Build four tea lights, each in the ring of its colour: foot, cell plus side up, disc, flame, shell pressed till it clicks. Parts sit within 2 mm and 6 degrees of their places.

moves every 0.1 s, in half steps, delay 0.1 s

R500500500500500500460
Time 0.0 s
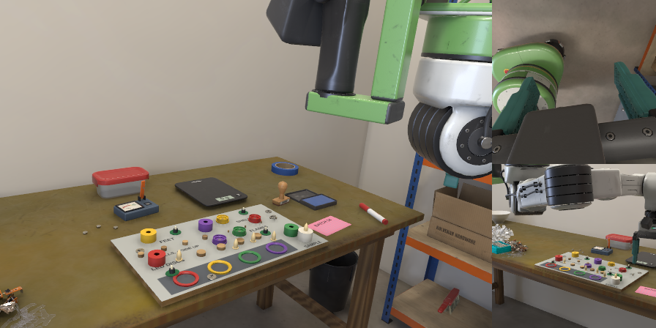C517 R631571472500600500561500579094e669509395

R495500502500500500460
R485502504500500500460
R467504508500500500460
R447508516500500500463
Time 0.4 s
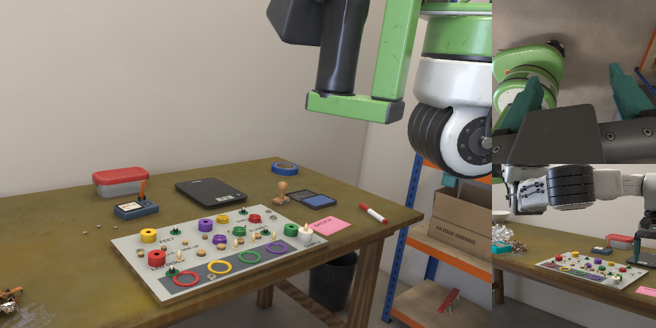C517 R628571473500600500561500579078e669509396

R428512522
R413514526e484500575
R404514525e477498585
R401512528e474500588
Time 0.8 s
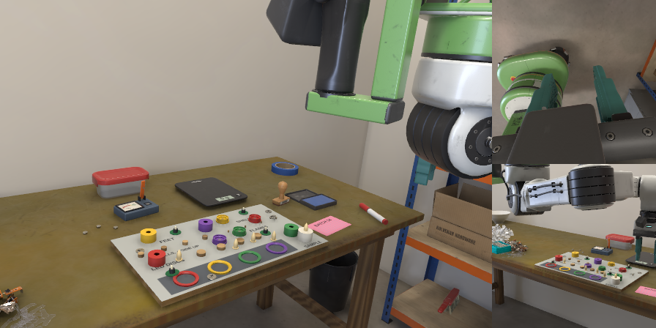C517 R612574478500600500561500579045e667509409

R401512528e465502592
R401512528e458502593
R401512528
R401512528
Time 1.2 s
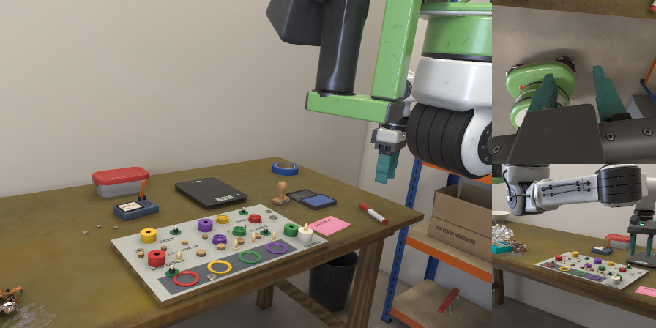C517 R590577484500600500561500579045e659509429

R401514528
R401516528e436510582
R402516529e429508578
R402516529e427512573
